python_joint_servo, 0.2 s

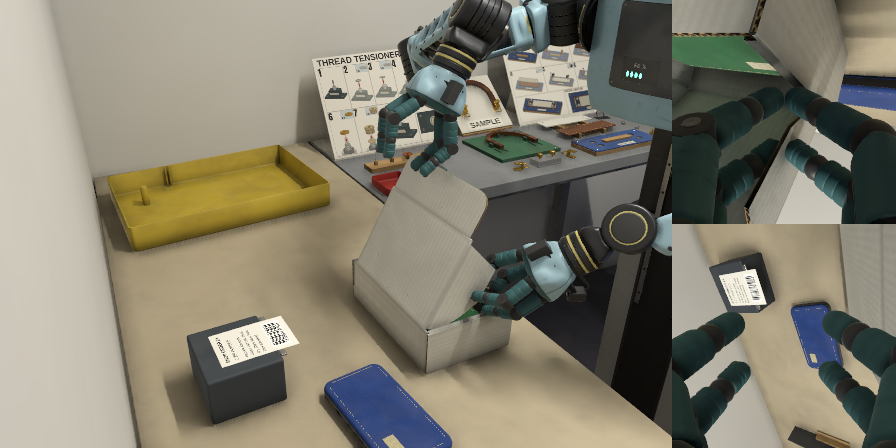R joints 71 33 -60 107 -133 103 81, 554 -135 302, 52 -9 -85, -77 38 -51, 46, tips 18 -31 131, 19 31 131, -19 32 131, -19 -31 131. L joints 43 40 -75 107 -157 34 143, 510 0 105, 58 -58 -57, 55 79 -25, 0, tips 19 8 131, 19 -8 131, -19 -8 128, -19 8 128. Torso joints 805. Base. Camera 1096 487 607, -50 -74 -45, -82 57 -3
right.servo_j([1.232, 0.578, -1.039, 1.874, -2.316, 1.798, 1.416])
right.gripper.move(0.046)
right.move_thumb(0.018, -0.031, 0.131)
right.move_index(0.019, 0.031, 0.131)
right.move_middle(-0.019, 0.032, 0.131)
right.move_ring(-0.019, -0.031, 0.131)
left.servo_j([0.743, 0.691, -1.304, 1.865, -2.745, 0.594, 2.495])
left.gripper.move(0.000)
left.move_thumb(0.019, 0.008, 0.131)
left.move_index(0.019, -0.008, 0.131)
left.move_middle(-0.019, -0.008, 0.128)
left.move_ring(-0.019, 0.008, 0.128)
torso.move(0.805)
base.move(0.000, 0.000, 0.000)

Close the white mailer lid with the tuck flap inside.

right.servo_j([1.337, 0.406, -1.120, 1.670, -2.206, 1.809, 1.217])
right.move_ring(-0.019, -0.032, 0.131)
left.servo_j([0.746, 0.690, -1.307, 1.862, -2.740, 0.595, 2.492])
left.move_index(0.019, -0.009, 0.131)
left.move_middle(-0.019, 0.004, 0.123)
left.move_ring(-0.019, -0.003, 0.123)
